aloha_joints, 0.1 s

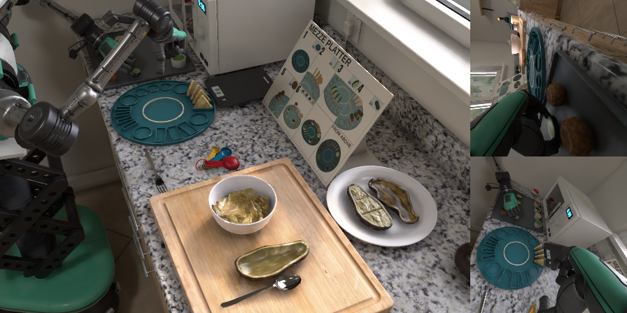R joints 130 68 -86 83 123 -95 -34, 471 -331 290, 0 0 -100, 50 87 0, 29, tips 16 16 107, 16 78 108, 6 43 75, -10 41 66, -21 39 59. L joints 96 74 -99 135 57 -30 -28, 464 115 16, 69 0 -72, 0 100 -1, 21, tips 13 -22 124, 14 -73 125, 6 -43 71, -10 -40 63, -21 -39 57. Torso joints 221. Base. Camera 211 -1401 973, 29 68 -67, 92 -39 0
[1.676, 1.290, -1.725, 2.362, 1.001, -0.531, -0.492, 0.22, 0.013, -0.022, 0.124, 0.014, -0.073, 0.125, 0.006, -0.043, 0.071, -0.010, -0.040, 0.063, -0.021, -0.039, 0.057, 2.274, 1.187, -1.498, 1.440, 2.140, -1.662, -0.593, 0.31, 0.016, 0.016, 0.107, 0.016, 0.078, 0.108, 0.006, 0.043, 0.075, -0.010, 0.041, 0.066, -0.021, 0.039, 0.059, 0.221, 0.000, 0.000, 0.000]

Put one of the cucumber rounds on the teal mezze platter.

[1.679, 1.288, -1.726, 2.358, 1.013, -0.536, -0.500, 0.07, 0.015, -0.032, 0.122, 0.016, -0.061, 0.123, 0.006, -0.043, 0.069, -0.010, -0.040, 0.061, -0.020, -0.039, 0.055, 2.274, 1.186, -1.499, 1.439, 2.139, -1.662, -0.593, 0.30, 0.015, 0.017, 0.107, 0.016, 0.078, 0.108, 0.006, 0.043, 0.074, -0.010, 0.041, 0.065, -0.021, 0.039, 0.059, 0.220, 0.000, 0.000, 0.000]
